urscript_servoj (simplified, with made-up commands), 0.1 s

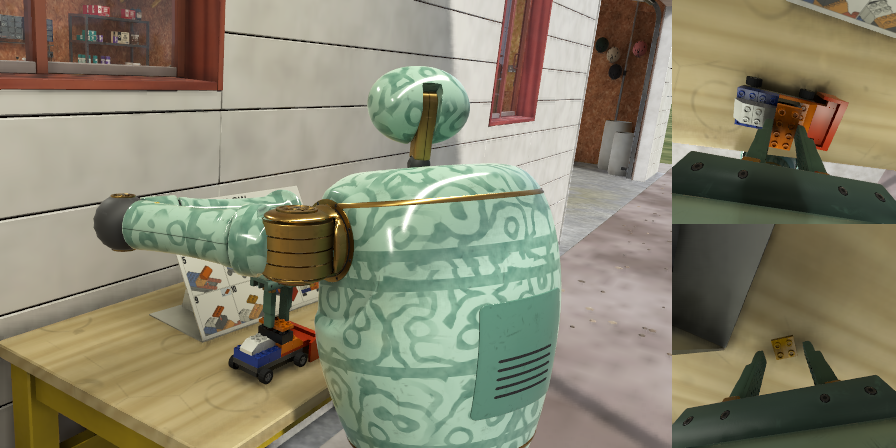R joints 98 29 -100 53 121 -92 -3, 660 -279 27, 0 -1 -100, 82 -57 0, 52. L joints 100 35 -91 136 120 -110 -28, 352 111 99, 0 1 -100, 27 -96 -1, 31. Torso joints 214. Base. Camera -621 733 590, 77 -59 -25, -59 -80 8
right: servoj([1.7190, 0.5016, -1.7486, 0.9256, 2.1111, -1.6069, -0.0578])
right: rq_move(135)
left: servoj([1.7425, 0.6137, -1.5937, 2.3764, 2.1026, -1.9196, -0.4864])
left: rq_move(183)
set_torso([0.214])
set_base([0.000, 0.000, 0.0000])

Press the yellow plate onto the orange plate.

right: servoj([1.6974, 0.4830, -1.7429, 0.8881, 2.0982, -1.5891, -0.0821])
left: servoj([1.7426, 0.6137, -1.5938, 2.3775, 2.1020, -1.9193, -0.4856])
left: rq_move(212)
set_base([0.000, 0.000, -0.0004])
